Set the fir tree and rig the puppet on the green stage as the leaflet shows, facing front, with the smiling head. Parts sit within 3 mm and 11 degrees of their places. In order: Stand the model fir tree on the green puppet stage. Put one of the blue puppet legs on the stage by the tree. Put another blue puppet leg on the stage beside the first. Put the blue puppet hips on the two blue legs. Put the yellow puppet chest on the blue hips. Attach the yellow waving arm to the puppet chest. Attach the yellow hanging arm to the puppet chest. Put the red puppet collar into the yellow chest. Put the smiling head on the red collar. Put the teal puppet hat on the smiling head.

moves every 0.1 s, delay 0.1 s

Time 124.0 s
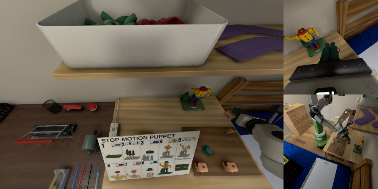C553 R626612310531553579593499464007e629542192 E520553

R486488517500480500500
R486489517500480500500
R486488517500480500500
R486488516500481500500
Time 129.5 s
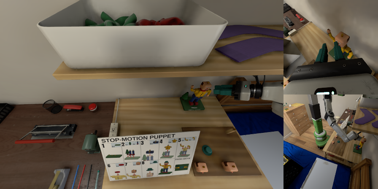C553 R604605335431553549557499582024e617551231 E520553

R498531450499485500500
R498530449499485500524
R499530448500485501500
R499530448500486501512
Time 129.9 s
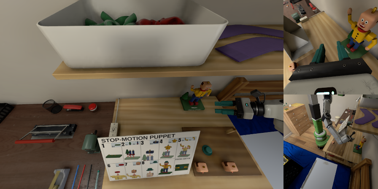C553 R604617316423553535541499591040e620556222 E520553

R499532450499486500500
R499533451499486500500
R499535452499486500500
R500536454500487500500
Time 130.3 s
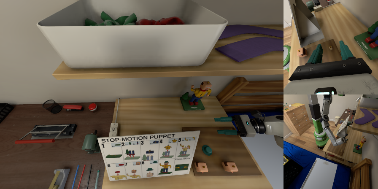C553 R603632293417553517519500598057e620562216 E520553

R500536457500487499500e490525493
R499535460499488499500
R497529472499492500500
R496521484500496500500
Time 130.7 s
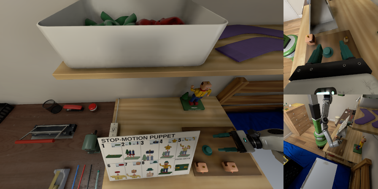C553 R603647274415553501502500600057e616572213 E520553

R497511493500498500500
hold
hold
hold
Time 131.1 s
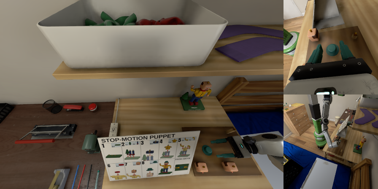C553 R602652270415553498498500600057e614575213 E520553

hold
hold
R499500501
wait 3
R498506499
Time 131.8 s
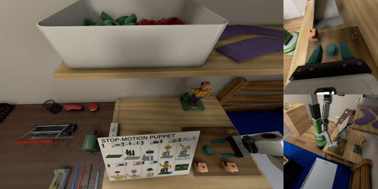C553 R601653270415553498498500600057e614575213 E520553

R495513499e492512503
R493516499e490514504
R493515500500499499500e491511505
R494513500
